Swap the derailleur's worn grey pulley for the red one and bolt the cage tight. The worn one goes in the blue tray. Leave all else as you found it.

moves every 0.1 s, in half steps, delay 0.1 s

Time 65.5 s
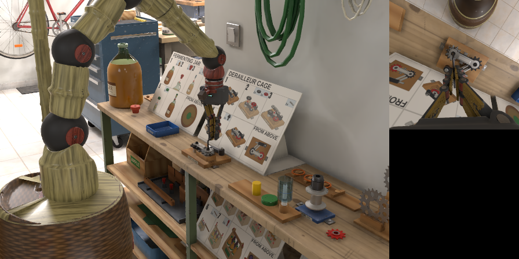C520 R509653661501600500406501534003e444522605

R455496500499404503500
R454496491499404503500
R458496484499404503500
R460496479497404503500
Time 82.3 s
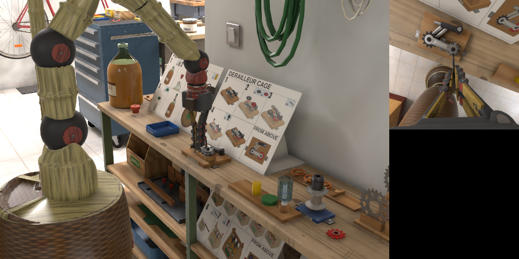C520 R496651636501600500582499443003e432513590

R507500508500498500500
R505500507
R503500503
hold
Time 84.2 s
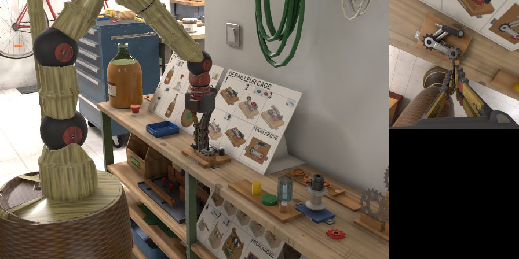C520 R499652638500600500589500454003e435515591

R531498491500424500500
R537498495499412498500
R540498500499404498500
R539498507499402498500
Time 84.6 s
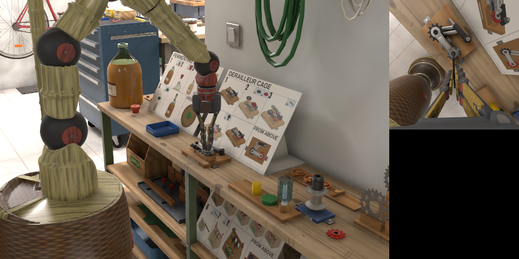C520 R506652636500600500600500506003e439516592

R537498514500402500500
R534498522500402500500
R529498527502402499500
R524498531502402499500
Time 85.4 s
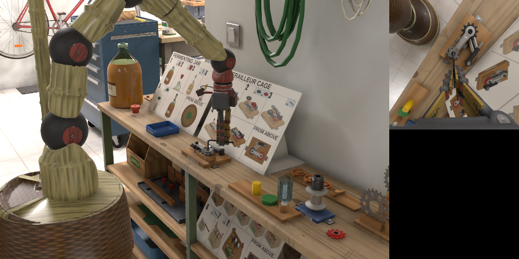C520 R518652647499600500515500599003e448521600

R489496540502402499500
R482498539501404502500
R477498536501404502500
R469496533501402502500
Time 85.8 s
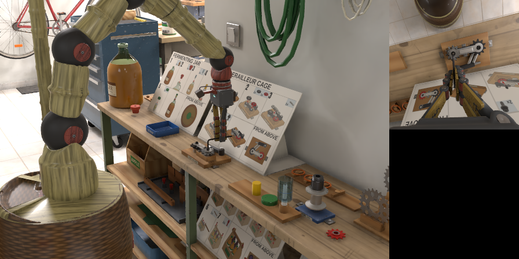C520 R516652656500600499450500586003e448522604

R465496526503402501500
R461496521501404502500
R458496513499404503500
R456496508499404503500
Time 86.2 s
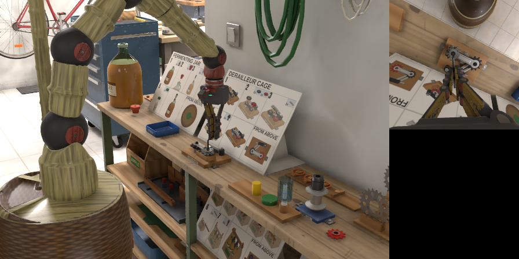C520 R509652661500600500407501536003e444521605

R455496500499402503500
R455496493499402503500
R458496486499404503500
R461496480499404503500
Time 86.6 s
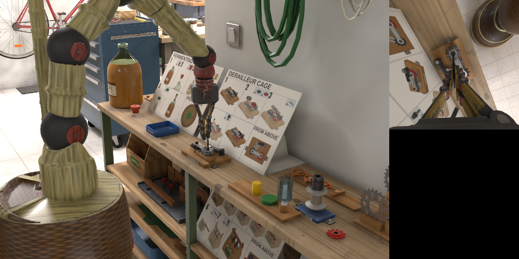C520 R501652661501600500405501469003e439519603

R464496473499404503500
R469496469499402503500
R473496463499402503500
R481496460498402501500
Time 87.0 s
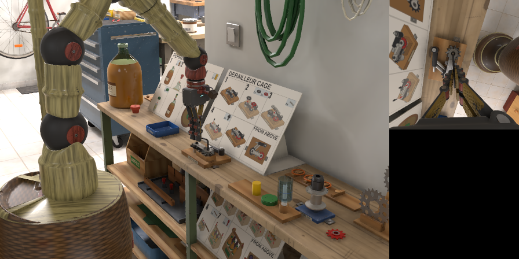C520 R494652656500600500445500416003e435517599

R487496458498402501500
R495496457496406501500
R501496461498416501500
R503496467497430499500
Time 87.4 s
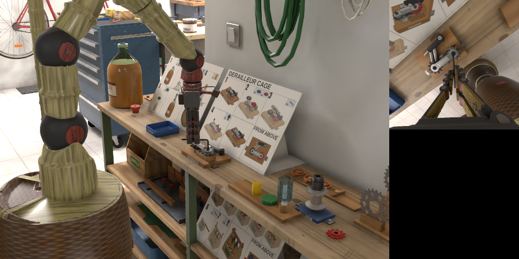C520 R492652648500600500509500400003e432515594

R504496475497448499500
R503496484497464499500
R501496491500482500500
R500496496500492500500
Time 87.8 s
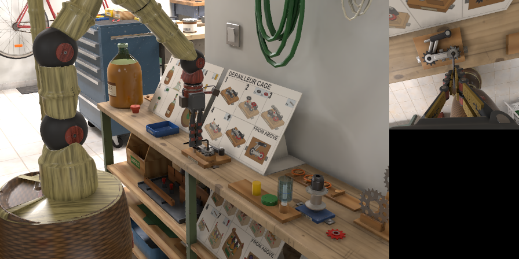C520 R493652644501600499541499409003e432514593

hold
R497496499500500500500
R497496499
hold
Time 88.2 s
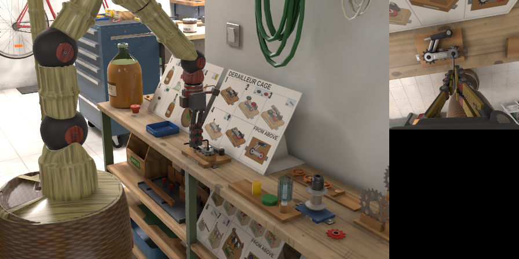C520 R493652644501600499542499409003e432514593

hold
R497496503500512500500
R494494507500520500500
R496490506500518500500
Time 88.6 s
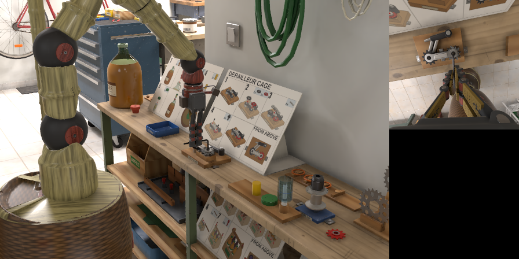C520 R493652645501600499535499406003e432515593

R496488501
R497488499
R499488498502502499500
R499488503500510500500
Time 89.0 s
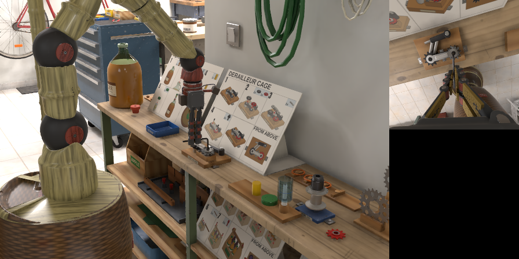C520 R493650645500600499532499405003e431514593

R495488508500524500500
R492490518500540500500
R493492528502556499500
R497494537502576499500
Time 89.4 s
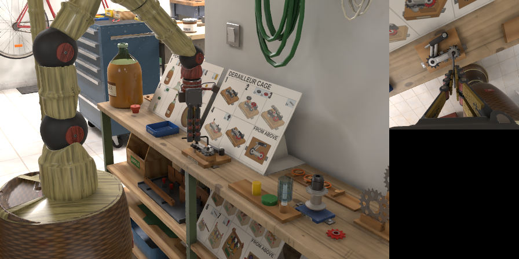C520 R492649649500600499507499400003e431514594

R499496543502590499500
R505496547500600500500
R511496547502604499500
R520494544502606499500
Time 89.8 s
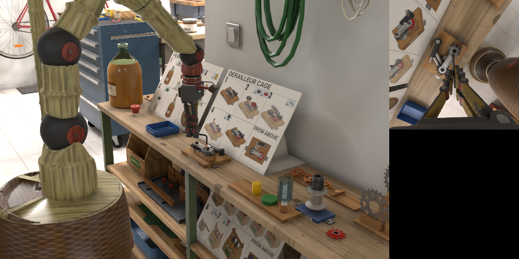C520 R493649658500600499444499417003e434516600

R525494540502606499500
R531496531502606499500
R533496526502606499500
R536496516502608499500
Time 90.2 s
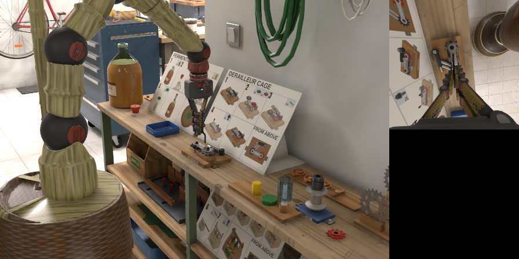C520 R499648666499600499403499476003e439519605

R536496510502608499500
R534498500501606497500
R531498493501606497500
R529496485501606497500
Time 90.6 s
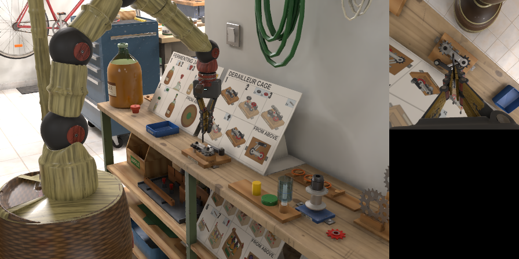C520 R506649667499600500412499548003e443521606

R525496480502606499500
R518498474500606500500
R510498469500606500500
R500498466499606498500
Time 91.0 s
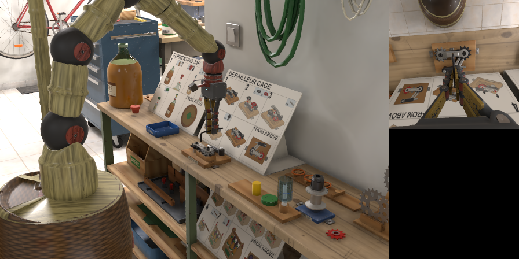C520 R511649662499600500467499595003e445521605

R493498464501606497500
R486498463502606499500
R480498463500606500500
R472498466500606500500
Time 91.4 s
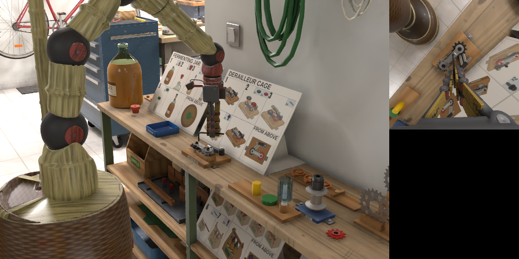C520 R509649655500600501539499592003e442519600

R465500470500606500500
R459500475500604500500
R457500482500598500500
R460500489500586500500
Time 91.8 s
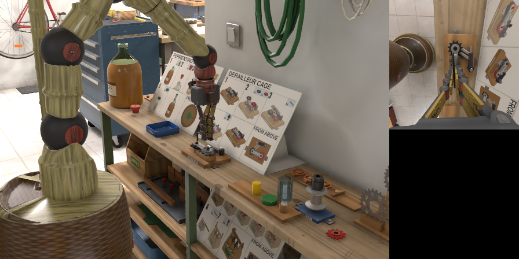C520 R501650650501600500590499544003e437517597

R466500494500572500500
R475502496500552500500
R482504496501536502500
R491502499503518501500
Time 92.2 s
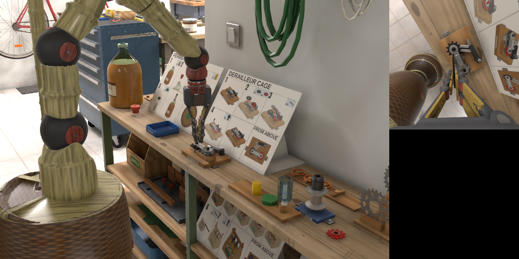C520 R496651650500600500600500505003e434516596

R497498499502508499500
hold
hold
hold
hold
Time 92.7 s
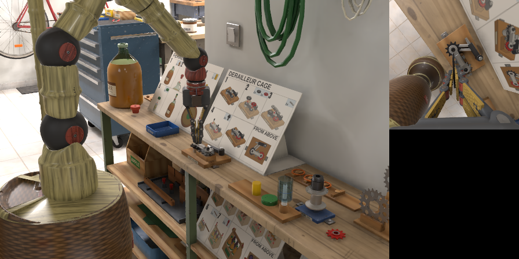C520 R496651650500600500600500502003e434516596

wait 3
R498498501
R498498505
R497500510
R497500510500502500500
R498500507
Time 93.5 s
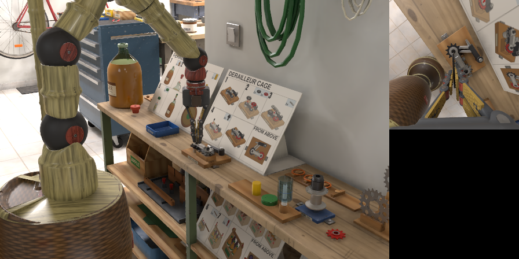C520 R495652652500600500600500501003e434516597

R499500503
hold
R497500499
hold
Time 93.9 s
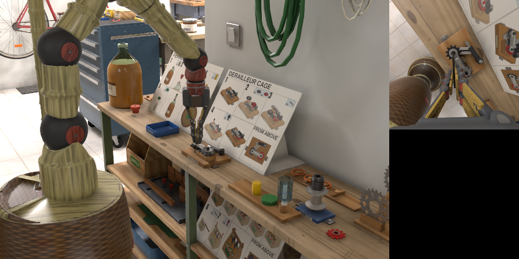C520 R495652652500600500600500501003e435517597

R497500499
hold
R497502497
hold
R497502499
hold
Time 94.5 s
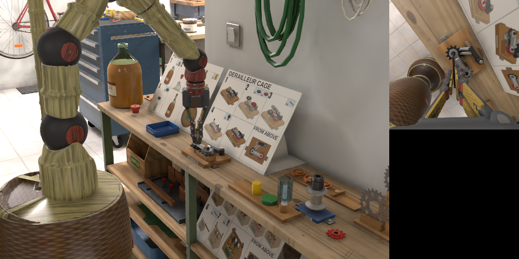C520 R495653652501600500600499501003e435517598

hold
hold
hold
R504498499500488500500
R510498498500476500500
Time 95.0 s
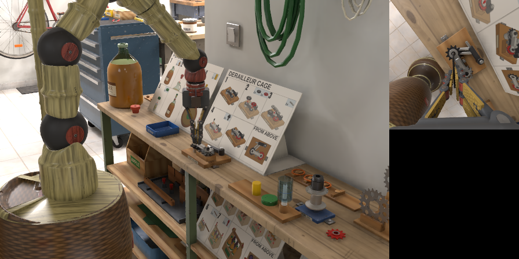C520 R496653653501600500600499503003e435517598

R517498500500458500500
R522498502500444500500
R529498510500426500500
R532498516500412500500
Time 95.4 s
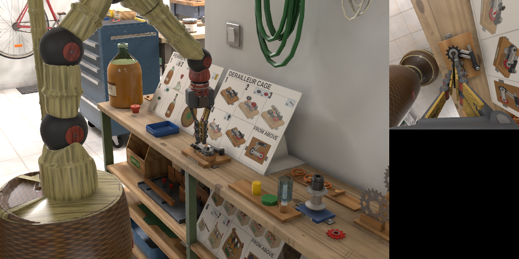C520 R500653653500600501592500539003e438518599

R532498524499404498500
R528498528499404498500
R521498535501404497500
R516498537502404499500
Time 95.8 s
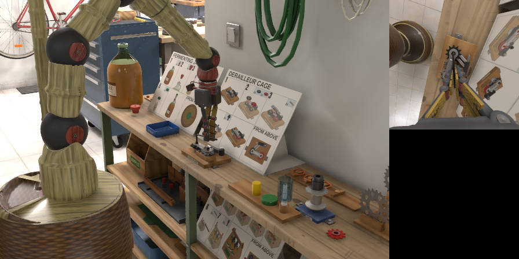C520 R506653659500600500549500587003e443521604

R508498540502402499500
R503498542500402500500
R494498541502404499500
R487498539503404501500
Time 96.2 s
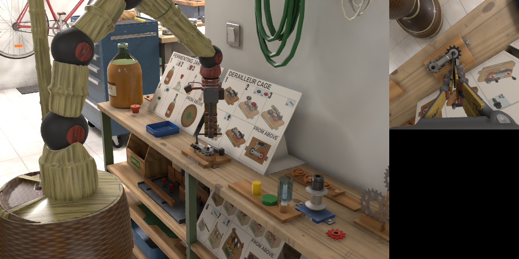C520 R508653667500600499485501599003e445523608

R480498537503404501500
R475498535501404502500
R468498529501404502500
R462498525501404502500
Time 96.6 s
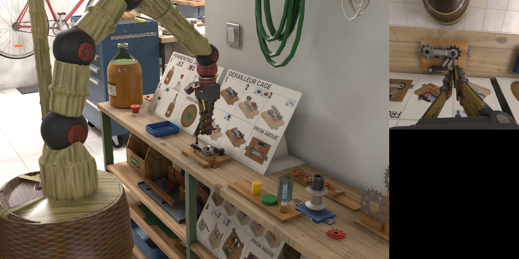C520 R504653675500600500427500568003e444524612

R460496519501402502500
R455496512499402503500
R455496506499404503500
R454496498499406503500
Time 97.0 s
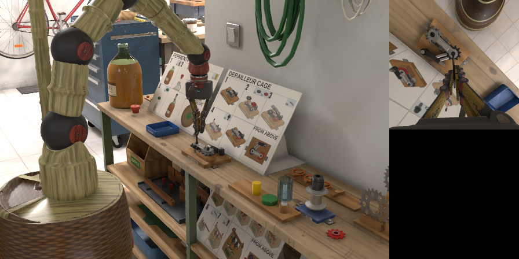C520 R496653678500600500400500508003e440523612

R456496491499406503500
R458496484499404503500
R460496479499404503500
R465496475499408503500
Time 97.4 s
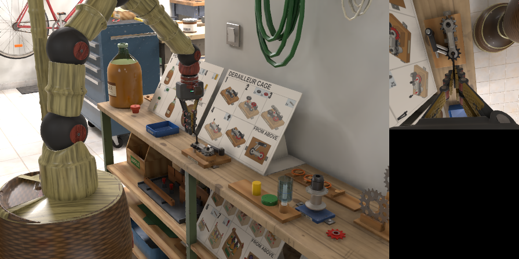C520 R488653676500600500417500444003e435521609

R473496474498418501500
R478496476498432501500
R486496480498450501500
R490496485498466501500
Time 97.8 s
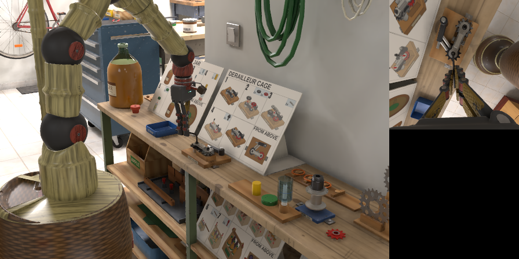C520 R484653671500600500453500412003e433519606

R495496491498482501500
hold
R497496499501500502500
hold
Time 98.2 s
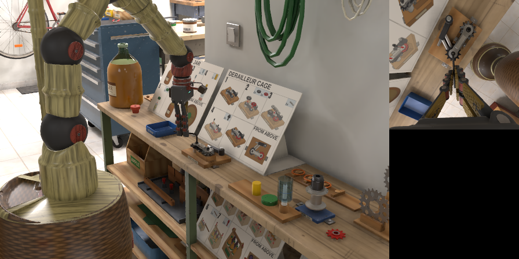C520 R483653670500600499460499408003e432518606

hold
R499496503500512500500
R501496508500522500500
R502496506500518500500
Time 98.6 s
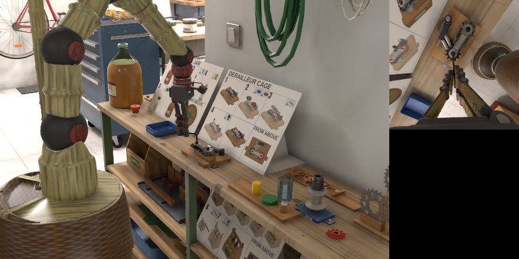C520 R484653671500600499454499411003e433519607

R499496503503508501518
R497496499503502501500
hold
hold
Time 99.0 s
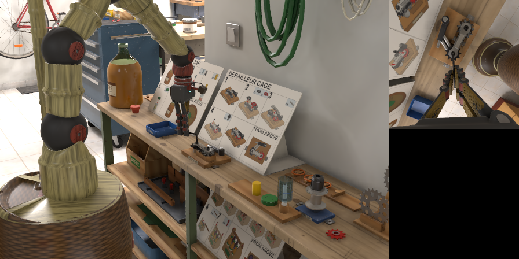C520 R484653671500600499451499413005e433519607

hold
hold
hold
hold
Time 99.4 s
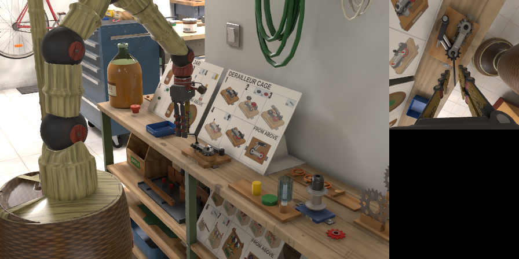C520 R484653671500600499451499413024e433519607

R499494498
R499478498
R499462498499504498500
R500460496499522498500
R502472493500542500500
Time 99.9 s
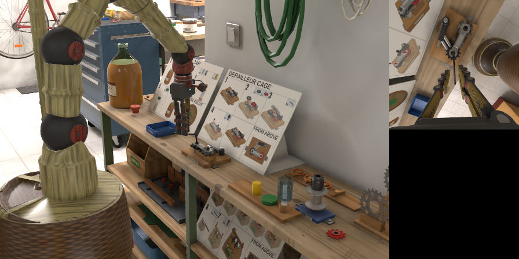C520 R484649672500600499449499414024e431517605

R507482489500556500500
R510484488502562499500
R510486486502564499500
R510488486502562499500
